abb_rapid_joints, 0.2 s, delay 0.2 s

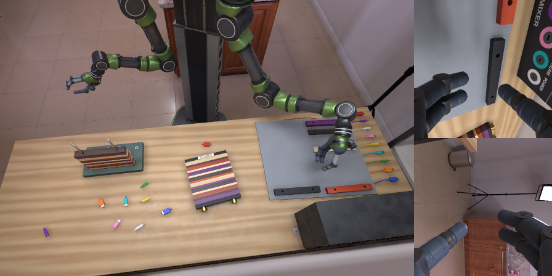R joints 50 -20 135 0 -80 0, 359 -551 968, 62 -74 -26, 17 -20 97, 34, tips 0 -26 146, 12 25 146, -12 25 146. L joints 75 30 86 60 -83 137, 386 742 989, 47 -12 -87, 86 30 42, 34, tips 0 26 146, 12 -25 146, -12 -25 146. Torso joints 608. Base. Camera 899 387 1923, -45 -15 -88, -32 95 0
T_ROB_R: MoveAbsJ [50.0,-19.8,134.7,0.0,-79.9,-0.2], vmax, fine, tool0;
T_ROB_R: g_MoveTo 34.3;
T_ROB_R: Set_thumb [0.0,-26.5,145.8];
T_ROB_R: Set_index [11.5,24.9,146.5];
T_ROB_R: Set_middle [-11.5,24.9,146.5];
T_ROB_L: MoveAbsJ [75.2,29.6,85.9,59.7,-82.7,137.0], vmax, fine, tool0;
T_ROB_L: g_MoveTo 34.1;
T_ROB_L: Set_thumb [0.0,26.3,145.8];
T_ROB_L: Set_index [11.5,-24.7,146.2];
T_ROB_L: Set_middle [-11.5,-25.1,146.1];
Set_torso [607.7];
Set_base [0.0,0.0,0.0];

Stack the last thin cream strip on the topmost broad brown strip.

T_ROB_R: MoveAbsJ [50.0,-19.7,134.7,0.1,-79.9,-0.2], vmax, fine, tool0;
T_ROB_R: g_MoveTo 34.0;
T_ROB_R: Set_thumb [0.0,-26.1,144.9];
T_ROB_R: Set_index [11.5,24.3,146.4];
T_ROB_R: Set_middle [-11.5,24.3,146.4];
T_ROB_L: MoveAbsJ [80.6,33.7,80.7,39.4,-89.9,130.7], vmax, fine, tool0;
T_ROB_L: g_MoveTo 34.0;
T_ROB_L: Set_index [11.5,-24.8,146.1];
T_ROB_L: Set_middle [-11.5,-24.6,145.7];
